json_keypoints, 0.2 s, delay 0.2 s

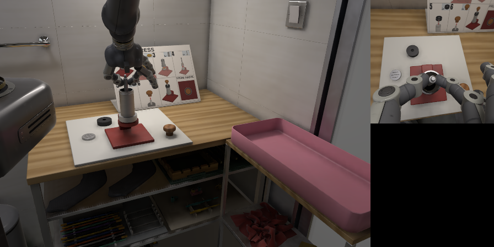R 624 -126 229, 60 13 -79, 29 -96 6, 7, tips 0 -17 175, 30 97 176, 0 14 177, -30 95 176. Base. Camera -340 -330 497, 92 0 -40, 1 -100 2
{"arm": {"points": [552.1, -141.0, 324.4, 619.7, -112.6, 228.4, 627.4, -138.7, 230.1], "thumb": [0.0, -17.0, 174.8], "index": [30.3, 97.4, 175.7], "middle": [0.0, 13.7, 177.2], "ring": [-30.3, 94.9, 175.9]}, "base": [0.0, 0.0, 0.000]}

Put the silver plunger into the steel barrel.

{"arm": {"points": [552.2, -141.0, 323.0, 619.5, -111.6, 226.9, 627.8, -139.5, 228.6], "thumb": [0.0, -19.1, 174.8], "index": [30.3, 97.5, 175.6], "middle": [0.0, 14.9, 177.2], "ring": [-30.3, 95.6, 175.9]}}
